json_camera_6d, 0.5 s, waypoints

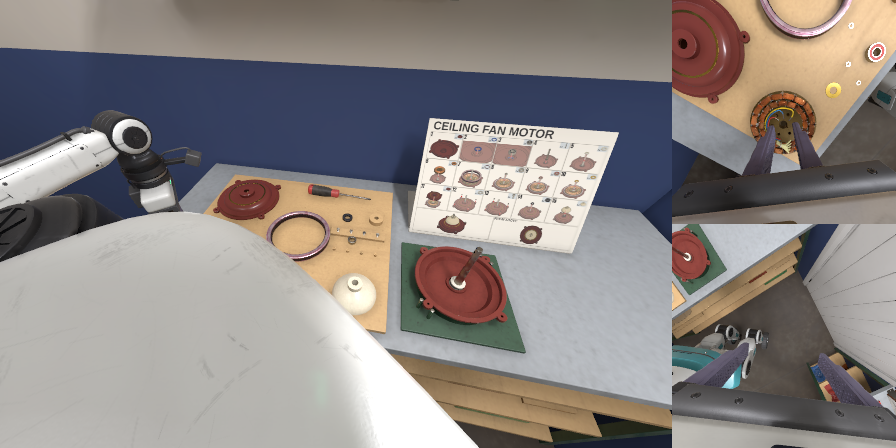R 401 238 -94, 0 70 72, 65 54 -53, 128. L -352 31 594, 0 70 72, 51 62 -60, 32. Base. Head 49 46. Camera 528, 0 -70 -72
{"right": {"position": [0.401, 0.238, -0.094], "rotation": [0.757, -0.469, 0.454, 0.653, 0.544, -0.527], "gripper": 0.128}, "left": {"position": [-0.352, 0.031, 0.594], "rotation": [0.863, -0.361, 0.355, 0.506, 0.618, -0.602], "gripper": 0.032}, "base": [0.000, 0.000, 0.000], "head": [0.860, 0.801]}

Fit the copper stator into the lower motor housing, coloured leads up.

{"right": {"position": [0.401, 0.237, -0.095], "rotation": [0.757, -0.469, 0.454, 0.653, 0.544, -0.527], "gripper": 0.128}, "left": {"position": [-0.350, 0.041, 0.603], "rotation": [0.862, -0.360, 0.357, 0.507, 0.619, -0.599], "gripper": 0.032}, "base": [0.000, 0.000, 0.000], "head": [0.858, 0.801]}
